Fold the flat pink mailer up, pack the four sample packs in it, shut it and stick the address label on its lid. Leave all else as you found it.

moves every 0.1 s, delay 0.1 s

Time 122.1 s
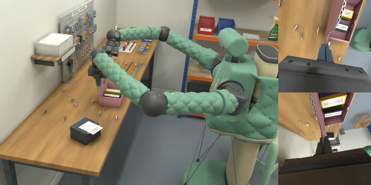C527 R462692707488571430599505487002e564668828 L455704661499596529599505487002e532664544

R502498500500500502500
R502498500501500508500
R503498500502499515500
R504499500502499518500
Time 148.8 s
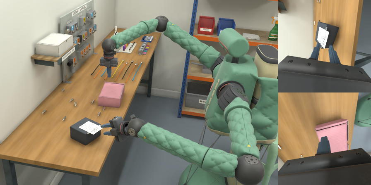C527 R466715715504600500599496489000e554642804 L472719568426544550537590475029e624695480

hold
hold
L490506509
L480514517
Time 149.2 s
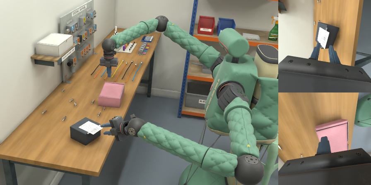C527 R466715715504600500599496489000e554642804 L472719569426544550537590475029e624695480

L477515518
L482511514
L491505508
hold
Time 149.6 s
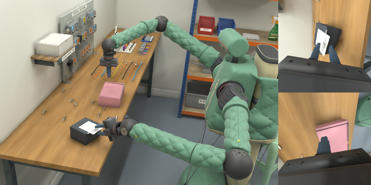C527 R466715715504600500599496489000e554643804 L462725575426544550537590475029e612690482

L502497501500500501500
L502497501500500501471
hold
hold
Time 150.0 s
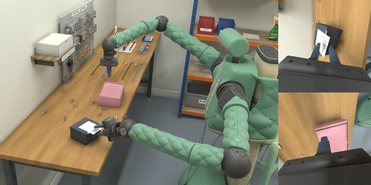C527 R466714715504600500599497489000e554642804 L462726576425544550536590476029e611690483

hold
L500502501
hold
L501504501
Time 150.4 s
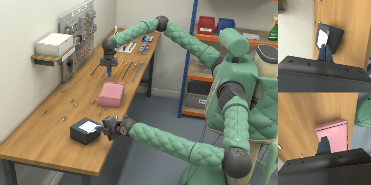C527 R466714715503600500599497489000e554642804 L462724576425542551534591476001e611690483

L502497500
L503488499
L504478498
L506471498
